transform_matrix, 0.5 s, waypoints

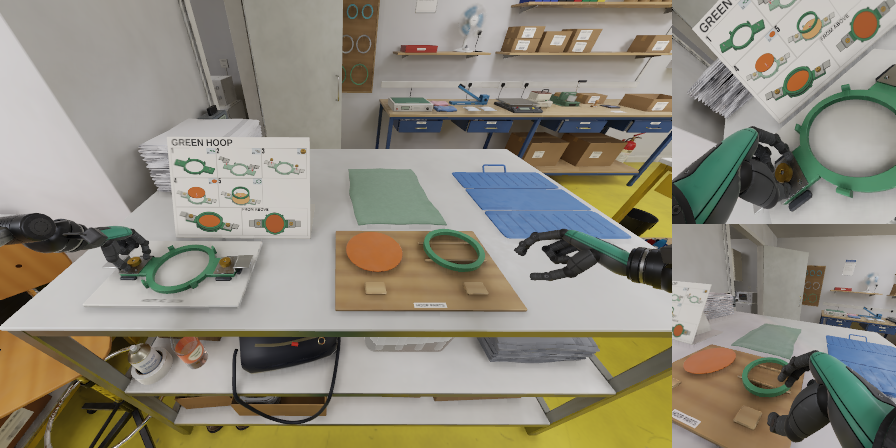R 433 -412 121, 21 58 -79, 97 0 26, 44, tips 15 17 124, 24 76 125, 6 76 125, -10 41 66, -21 39 60. L 508 516 44, 1 0 -100, -100 9 -1, 12, tips 4 -30 124, 27 -69 125, 6 -45 70, -10 -42 61, -22 -41 56. Base. Head 0 38. Camera 89 0 497, 78 0 -62, 0 -100 0
right matrix: -0.150 0.966 0.210 0.433 0.816 0.001 0.578 -0.412 0.558 0.258 -0.789 0.121; gripper: 0.044; thumb: 0.015 0.017 0.124; index: 0.024 0.076 0.125; middle: 0.006 0.076 0.125; ring: -0.010 0.041 0.066; little: -0.021 0.039 0.060
left matrix: -0.089 -0.996 0.008 0.508 -0.996 0.089 0.000 0.516 -0.001 -0.008 -1.000 0.044; gripper: 0.012; thumb: 0.004 -0.030 0.124; index: 0.027 -0.069 0.125; middle: 0.006 -0.045 0.070; ring: -0.010 -0.042 0.061; little: -0.022 -0.041 0.056
base: 0.000 0.000 0.000
head: -0.001 0.664

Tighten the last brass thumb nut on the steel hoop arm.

right matrix: -0.150 0.966 0.211 0.433 0.816 0.001 0.578 -0.413 0.558 0.259 -0.788 0.121; thumb: 0.014 0.017 0.124; index: 0.024 0.077 0.125; ring: -0.010 0.040 0.066; little: -0.021 0.039 0.059
left matrix: -0.089 -0.996 0.010 0.507 -0.996 0.089 0.002 0.515 -0.002 -0.009 -1.000 0.043; gripper: 0.018; thumb: 0.015 -0.024 0.124; index: 0.015 -0.069 0.125; middle: 0.006 -0.044 0.074; ring: -0.010 -0.042 0.063; little: -0.021 -0.039 0.059
